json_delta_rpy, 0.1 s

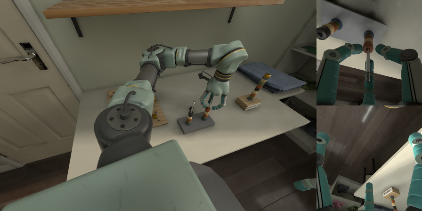R 451 -34 227, 0 0 -100, 0 100 0, 142, tips 0 -82 147, 71 41 147, -71 41 147. L 441 357 136, 0 0 -100, 70 71 0, 28, tips 0 22 146, 19 -11 147, -20 -11 147. Base. Head 67 46. Camera 57 76 551, 26 64 -72, 92 -38 0

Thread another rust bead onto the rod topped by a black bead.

{"left": {"position": {"x": 0.0, "y": 0.5, "z": 16.8}}}
